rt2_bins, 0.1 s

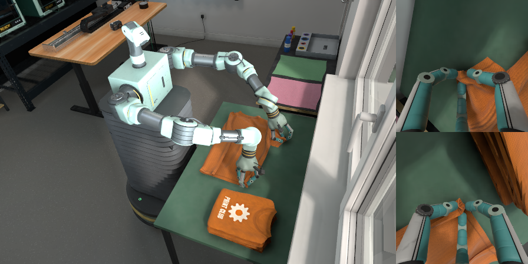R 621 -220 15, -1 -29 -96, -90 -42 14, 16, tips 0 -17 144, 13 8 143, -13 8 143. L 725 114 17, 42 -2 -91, -48 -85 -21, 20, tips 0 19 143, 15 -9 143, -15 -9 143. Base. Camera 842 -1000 1094, -35 64 -68, 91 40 -9

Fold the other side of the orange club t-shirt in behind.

0 128 128 128 128 128 128 233 128 128 128 128 128 128 130 127 128 128 128 128 128 128 128 224 128 128 128 128 128 128 128 128 128 128 128 128
